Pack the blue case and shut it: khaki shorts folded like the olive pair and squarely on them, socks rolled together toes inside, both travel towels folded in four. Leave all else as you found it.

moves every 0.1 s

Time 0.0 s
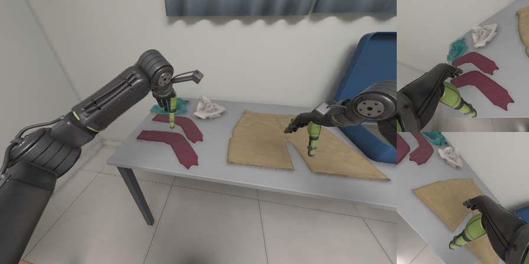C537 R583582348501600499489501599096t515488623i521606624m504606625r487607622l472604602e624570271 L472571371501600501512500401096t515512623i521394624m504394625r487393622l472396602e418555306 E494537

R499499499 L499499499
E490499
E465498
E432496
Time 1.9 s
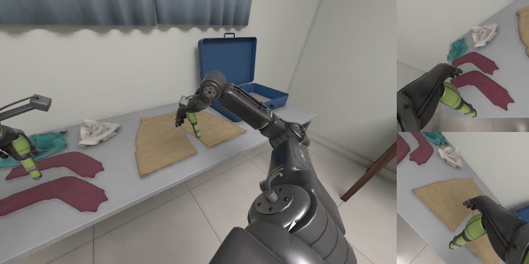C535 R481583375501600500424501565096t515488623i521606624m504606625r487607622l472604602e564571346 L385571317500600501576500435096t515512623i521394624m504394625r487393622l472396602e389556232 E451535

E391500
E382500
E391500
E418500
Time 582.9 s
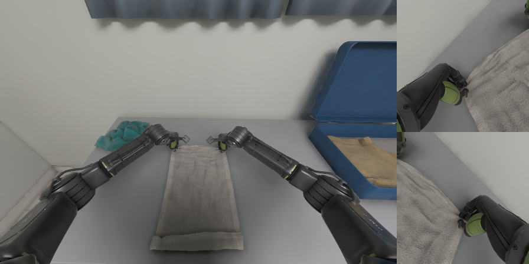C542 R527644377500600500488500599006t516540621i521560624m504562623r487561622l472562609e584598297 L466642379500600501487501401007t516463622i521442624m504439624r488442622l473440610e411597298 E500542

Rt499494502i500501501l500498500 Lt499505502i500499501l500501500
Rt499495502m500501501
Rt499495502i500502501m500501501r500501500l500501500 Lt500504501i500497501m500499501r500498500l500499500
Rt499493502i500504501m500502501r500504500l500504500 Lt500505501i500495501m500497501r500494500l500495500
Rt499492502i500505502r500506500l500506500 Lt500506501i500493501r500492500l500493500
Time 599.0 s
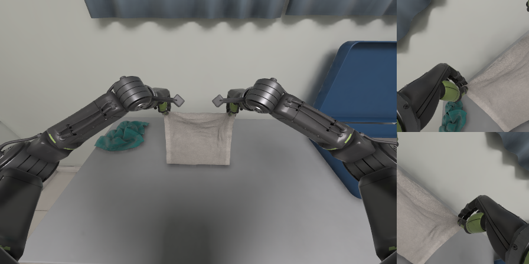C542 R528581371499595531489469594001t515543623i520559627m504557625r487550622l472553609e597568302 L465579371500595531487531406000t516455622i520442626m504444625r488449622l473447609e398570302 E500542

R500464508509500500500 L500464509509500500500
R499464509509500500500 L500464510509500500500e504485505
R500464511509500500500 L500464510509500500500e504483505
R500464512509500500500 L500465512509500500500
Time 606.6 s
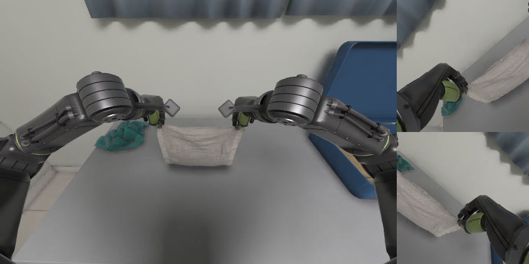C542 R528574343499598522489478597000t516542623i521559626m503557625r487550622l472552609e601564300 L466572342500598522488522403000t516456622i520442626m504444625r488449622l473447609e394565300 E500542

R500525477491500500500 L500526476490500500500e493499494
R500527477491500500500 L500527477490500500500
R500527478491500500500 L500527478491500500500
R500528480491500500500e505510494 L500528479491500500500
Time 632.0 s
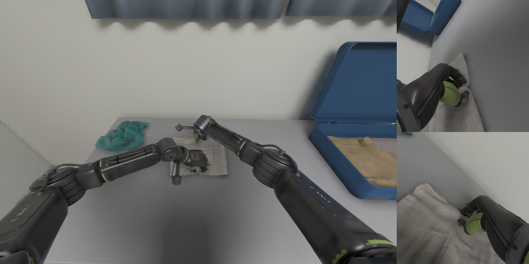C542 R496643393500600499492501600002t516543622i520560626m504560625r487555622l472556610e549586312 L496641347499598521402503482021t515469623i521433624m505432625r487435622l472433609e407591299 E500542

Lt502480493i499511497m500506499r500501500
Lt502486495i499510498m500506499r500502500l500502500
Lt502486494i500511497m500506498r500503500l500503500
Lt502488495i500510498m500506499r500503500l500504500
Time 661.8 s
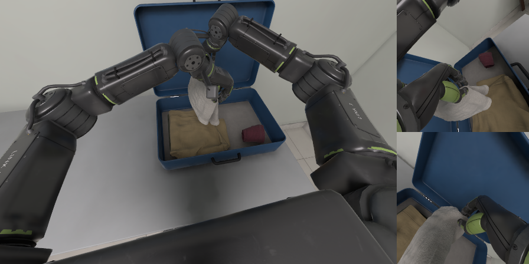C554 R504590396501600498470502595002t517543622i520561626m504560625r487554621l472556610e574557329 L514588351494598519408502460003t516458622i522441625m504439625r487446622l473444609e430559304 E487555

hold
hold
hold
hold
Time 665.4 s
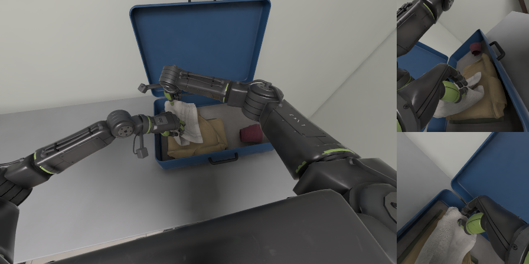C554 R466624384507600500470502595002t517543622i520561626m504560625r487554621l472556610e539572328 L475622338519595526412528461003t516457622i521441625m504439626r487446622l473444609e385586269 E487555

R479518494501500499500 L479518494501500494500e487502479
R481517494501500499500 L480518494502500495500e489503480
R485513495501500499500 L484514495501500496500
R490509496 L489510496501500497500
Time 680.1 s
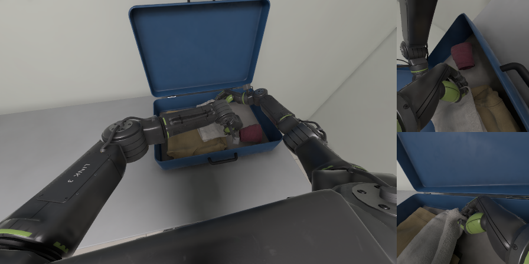C554 R521642397424562480471495595002t517543623i520561626m503559625r487553621l472556610e577596312 L530640352480597516409488460003t516459623i522441626m503439626r487447622l473445609e451579301 E487555

Rt498496501i500496499m501499500r500505500l500505500 Lt499502500i499502499m501503499r500495500l500494500
Rt497492502i500498499m501500500r501505500l500505500 Lt499506501i499500500m500502499r500495500
Rt497489502i500501499m500503500r501506500l500507500 Lt499509501i500496500m500499499r500494500l500493500
Rt498491501m500504500 Lt499508501m500498499
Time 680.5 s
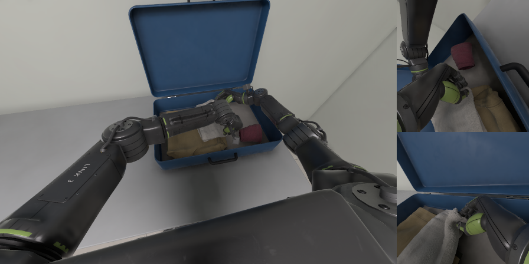C554 R521642397424562480471495595010t515534625i521560625m504560625r488559621l472562610e577596312 L530640352480597516409487460010t515465624i521441626m504440625r487441622l473438609e451579301 E487555

Rr500503500 Ll500497500
Rt500500499m500501500 Lt500501500
Rt500500499i500503500m500502500r500503500l500502500 Lt500501500i500498500m500497500r500497500l500498500
Lm500498500
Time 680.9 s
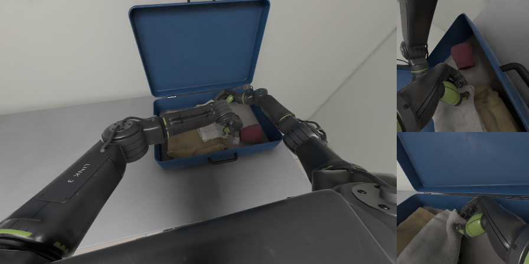C554 R521642397424562480471495595017t515530624i521562625m504563625r488563621l472565610e577596312 L530640352480597516409488460017t515470624i521437626m504437625r487437622l473435609e451579301 E487555

Ll500498500
hold
R500498499t500497500i500502500m500502500r500503500l500503500 L500498499t500503500i500497500m500497500r500497500l500497500
R501498499 L501497499
R501497499t500495500i500504500m500504500r500504500l500505500 Lt500505500i500496500m500495500r500496500l500496500
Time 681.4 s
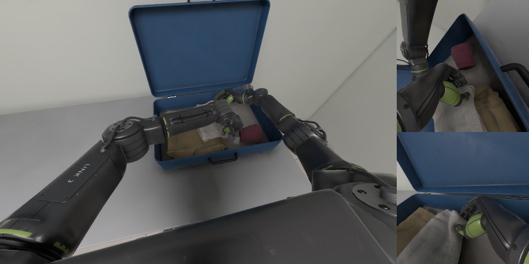C554 R522642397424562480471495595023t514527624i521566625m504566625r488567621l472569610e577596312 L531640352480597516409487460023t515472624i521434626m504434625r487433622l473431609e451579301 E487555

R502497499 L500497499i500497500r500497500l500497500
R505495499 L501493499e502494502
R509493500m500501500 L501488499
R514489501 L501482499
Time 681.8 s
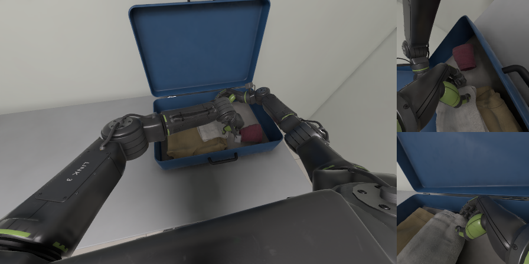C554 R523641398424562480471495595029t514524624i521569625m504569626r488569621l472572610e578595312 L531638352480597516409488460030t515476624i521431626m504430625r487430622l472429609e452577302 E487555

R517484501e509489503 L500475499
R517481500500500498500 L499473499500498499500
R514479498501500495500 L498473498500494497500
R510478495502500491500 L493474497499490495500
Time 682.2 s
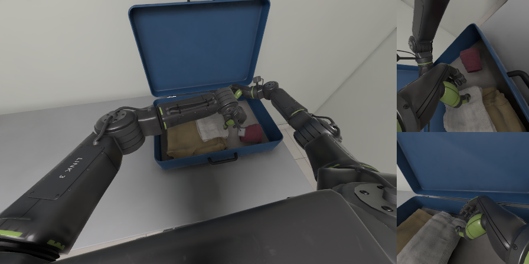C555 R531634399425563480471496596030t514524624i521569625m504569626r488569621l472572610e584590312 L532628352480597516410489458030t515476624i521431626m504430625r487430622l472429609e449572303 E487555

R508475492503500488500 L488474495499487494500
R506472489504500487500 L483474494500485493500
R506471486504500487500 L479473492500485493500e473490502
R507470484504500487500 L475473491499485493500e471481503
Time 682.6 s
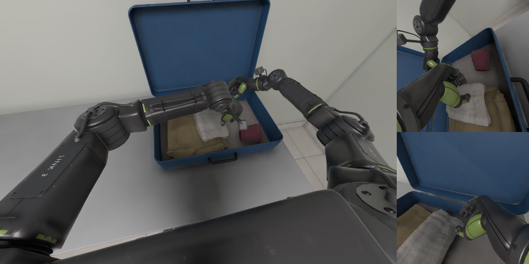C555 R535624396437576484470496595030t514524624i521569625m504569626r488569621l472572610e596582308 L526617350487598512419497441030t515476624i521431626m504430625r487430622l472429609e439569304 E487555

R507470483504500487500 L473475490499484493500e469481501
R506472482504500487500 L471477489499484493500
R505473481503500487500 L470479489499485493500
R505474480503499487500 L468481489498485494500
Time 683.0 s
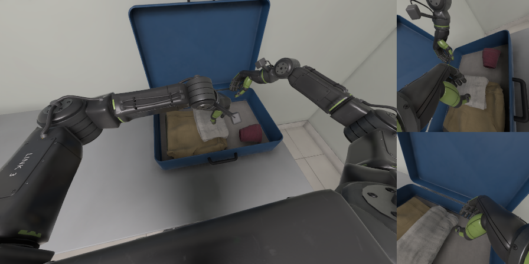C554 R539612389456589489470496595030t514524624i521569625m504569626r488569621l472572610e605573304 L514606345497600509437505423030t515476624i521431626m504430625r487430622l472429609e425565304 E487555

R506475479504498486500 L464482488498485497500
R506478477504497485500 L461483487497485499500
R506480476504497486500 L459485487497486499500
R506482477503497488500 L458488487497487499500
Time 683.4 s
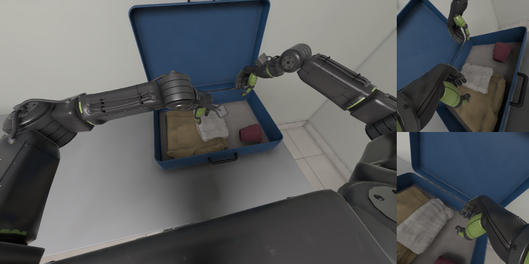C554 R542603381473596493467497594030t514524624i521569625m504569626r488569621l472572610e611566300 L500600341499600506454505412030t515476624i521431626m504430625r487430622l472429609e412563300 E487555

R505484477503497488500 L457489487497487500500
R504486476503497488500 L457490488497488500500
R504487476503498489500 L457492488498489499500
R504489479502498490500 L462495488498491499500
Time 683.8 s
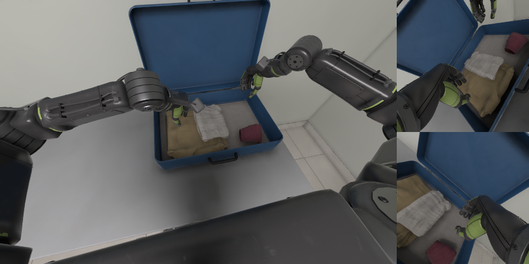C554 R546597370493600498462499593030t514524624i521569625m504569626r488569621l472572610e614562297 L479595335500600502473502404030t515476624i521431626m504430625r487430622l472429609e398562293 E487555

R502492484502498493500 L470497490498493500500
R501495490501499496500 L481497494499495500500
hold
R500499499500500499500 L499499499
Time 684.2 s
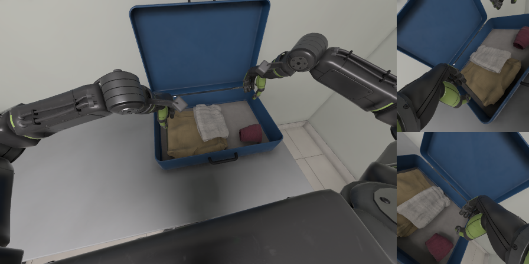C554 R548595366500600500461500592030t514524624i521569625m504569626r488569621l472572610e615560296 L471595332501600501480501402030t515476624i521431626m504430625r487430622l472429609e393562288 E487555

R500499499
hold
hold
hold
R498499498 L498500498
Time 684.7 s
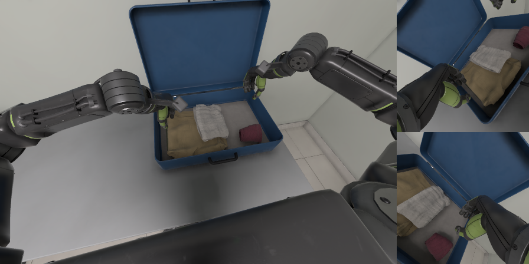C554 R548595366500600500461500592030t514524624i521569625m504569626r488569621l472572610e615560296 L471595332501600500480500402030t515476624i521431626m504430625r487430622l472429609e393562288 E487555

R498499498
R498499498
hold
hold
hold
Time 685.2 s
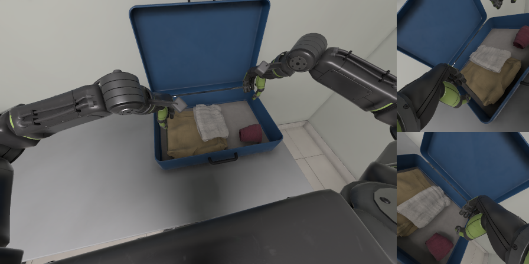C554 R547595366500600500461500592030t514524624i521569625m504569626r488569621l472572610e615560296 L471595332500600500480500402030t515476624i521431626m504430625r487430622l472429609e392562288 E487555

B500503500
B500507501
L498499499500500500500 B501512501
B501517501
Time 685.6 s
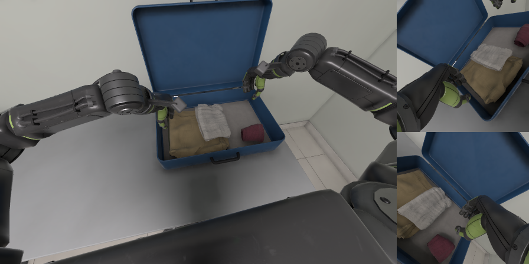C554 R547595366500600500461500592030t514524624i521569625m504569626r488569621l472572610e615561296 L470595332500600500480500402030t515476624i521431626m504430625r487430622l472429609e392562288 E487555

B502522500
B502526501
B502531501
B502536501
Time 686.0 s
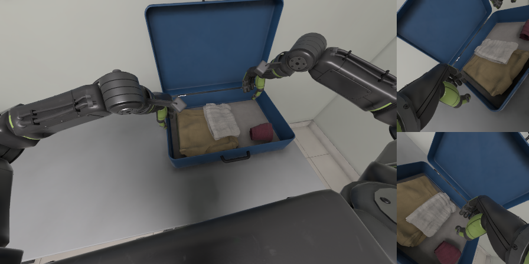C554 R547595366500600500461500592030t514524624i521569625m504569626r488569621l472572610e616561296 L470595332500600500480500402030t515476624i521431626m504430625r487430622l472429609e393562288 E487555

B502540501
B502544502
B503548502
B504551502
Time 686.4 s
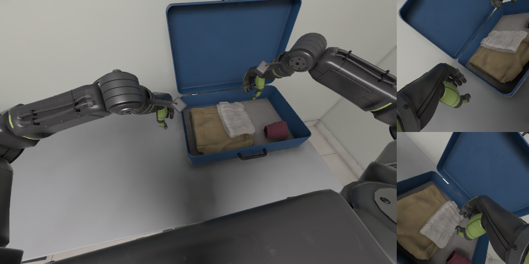C554 R547595366500600500461500592030t514524624i521569625m504569626r488569621l472572610e614561296 L470595332500600500480500402030t515476624i521431626m504430625r487430622l472429609e391562288 E487555

L499499499 B504555502
B503558502
B503561502
B504563502
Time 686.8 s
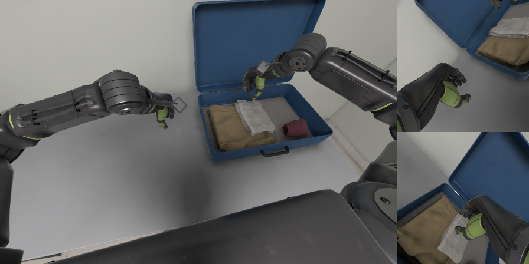C554 R547595366500600500461500592030t514524624i521569625m504569626r488569621l472572610e615561296 L470595332500600500480500402030t515476624i521431626m504430625r487430622l472429609e392562288 E487555

B504566502
B504568503
B504570503
B505571502
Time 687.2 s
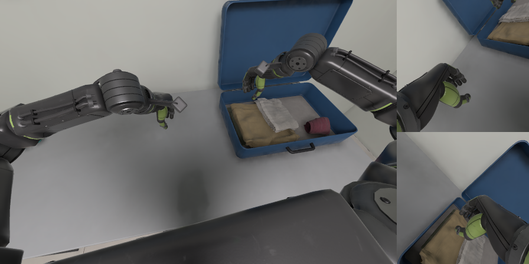C554 R547595366500600500461500592030t514524624i521569625m504569626r488569621l472572610e619561297 L470595332500600500480500402030t515476624i521431626m504430625r487430622l472429609e396562289 E487555

B505573502
B504573503
B504573503
B504575503
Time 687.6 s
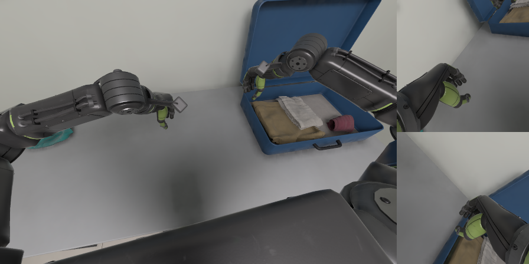C554 R547595366500600500461500592030t514524624i521569625m504569626r488569621l472572610e619560296 L471595332500600500480500402030t515476624i521431626m504430625r487430622l472429609e396562289 E487555

B505575502
B504574503
B504572503
B504572503
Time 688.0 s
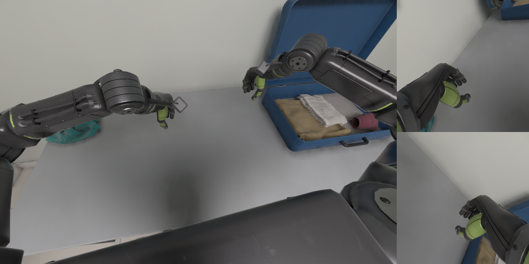C554 R547595366500600500461500592030t514524624i521569625m504569626r488569621l472572610e619560296 L471595332500600500480500402030t515476624i521431626m504430625r487430622l472429609e397562289 E487555

B505571502
B505569502
B504566502
B504564502
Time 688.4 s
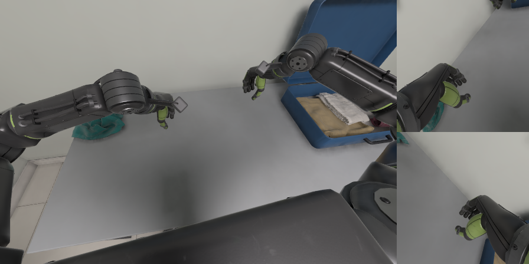C554 R547595366500600500461500592030t514524624i521569625m504569626r488569621l472572610e619560296 L471595332500600500480500402030t515476624i521431626m504430625r487430622l472429609e396562289 E487555

B504561502
B503558502
B503555502
B503551502
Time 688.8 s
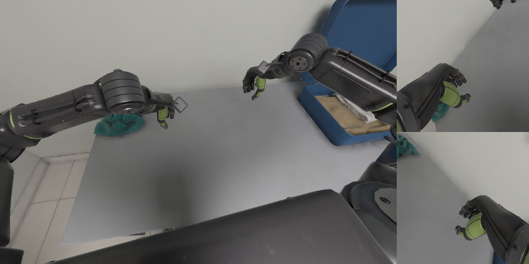C554 R547595366500600500461500592030t514524624i521569625m504569626r488569621l472572610e618560296 L471595332500600500480500402030t515476624i521431626m504430625r487430622l472429609e396562289 E487555

B503547502
B502544502
B502540501
B502536501
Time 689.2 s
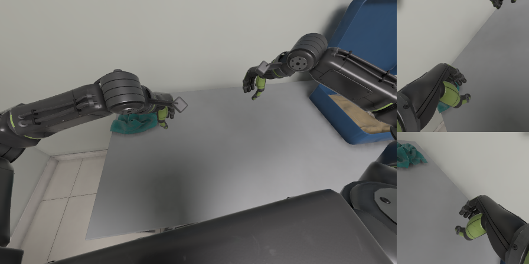C554 R547595366500600500461500592030t514524624i521569625m504569626r488569621l472572610e618560296 L471595332500600500480500402030t515476624i521431626m504430625r487430622l472429609e395562289 E487555

B502531501
B502527501
B502522501
B501517501
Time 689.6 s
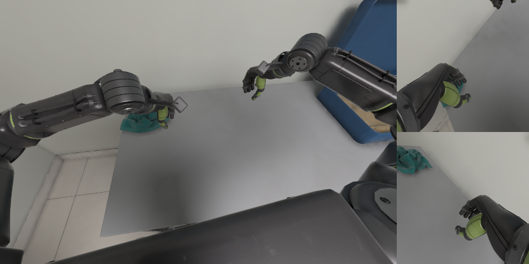C554 R548595366500600500461500592030t514524624i521569625m504569626r488569621l472572610e616560296 L471595332500600500480500402030t515476624i521431626m504430625r487430622l472429609e393562288 E487555

B501512501
B500507500
hold
hold
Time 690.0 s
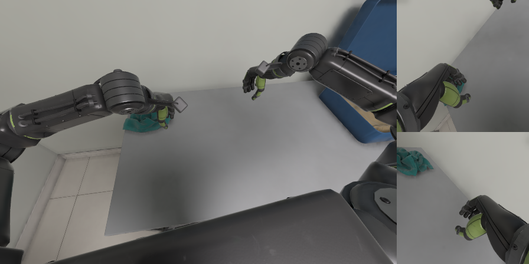C554 R547595366500600500461500592030t514524624i521569625m504569626r488569621l472572610e616560296 L471595332500600500480500402030t515476624i521431626m504430625r487430622l472429609e393562288 E487555

hold
hold
hold
hold
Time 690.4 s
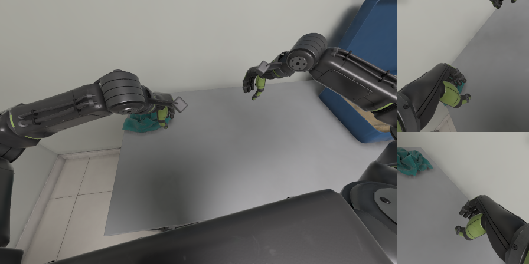C554 R547595366500600500461500592030t514524624i521569625m504569626r488569621l472572610e615560296 L471595332500600500480500402030t515476624i521431626m504430625r487430622l472429609e392562288 E487555

hold
hold
hold
E510496
E535489
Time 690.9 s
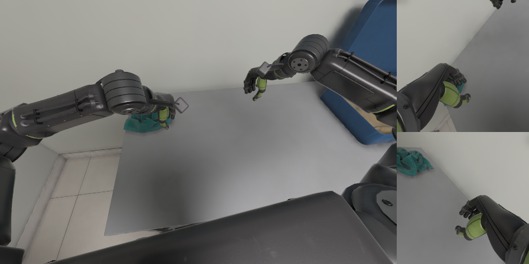C554 R550595365500600500463500593030t514524624i521569625m504569626r488569621l472572610e616561293 L473595333500600500478500402030t515476624i521431626m504430625r487430622l472429609e393562290 E488554

E566480
E588474
E590473
E567480
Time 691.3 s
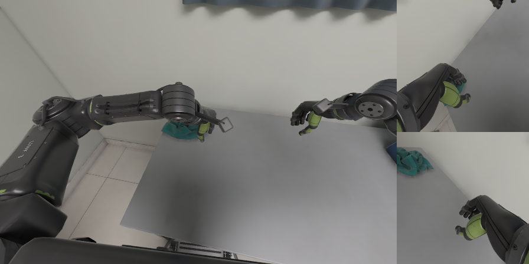C548 R591596338500600500497500600030t514524624i521569625m504569626r488569621l472572610e629562248 L507597334500600500446500416030t515476624i521431626m504430625r487430622l472429609e418564321 E508548

hold
hold
hold
hold
hold
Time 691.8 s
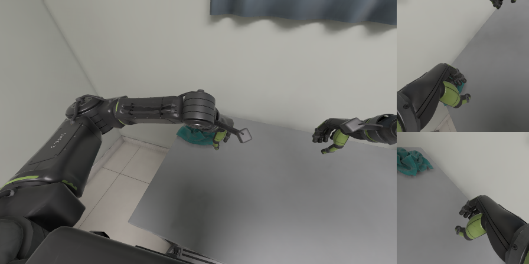C547 R599597329500600500505500600030t514524624i521569625m504569626r488569621l472572610e630563236 L516597332500600500439500421030t515476624i521431626m504430625r487430622l472429609e426564327 E513547

hold
L498500500
L493503505500498500500
L486507511500496500500
L478512518500493500500
